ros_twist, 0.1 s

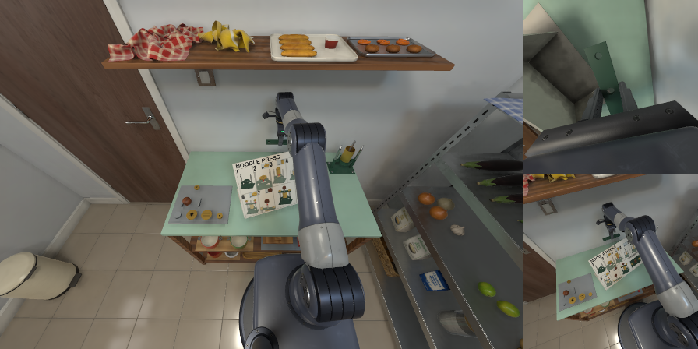R 731 58 231, 0 0 -100, 100 -1 0, 32. Base. Head 0 52. Camera 18 157 848, 62 0 -79, 0 -100 0

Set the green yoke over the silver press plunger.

twist: {linear: {x: 0.002, y: -0.010, z: -0.001}, angular: {x: 0.00, y: 0.00, z: 0.00}}
gripper: {position: 0.000}
cmd_vel: {linear: {x: 0.005, y: -0.138}, angular: {z: 0.00}}
head: {pan: 0.00, tilt: 0.00}
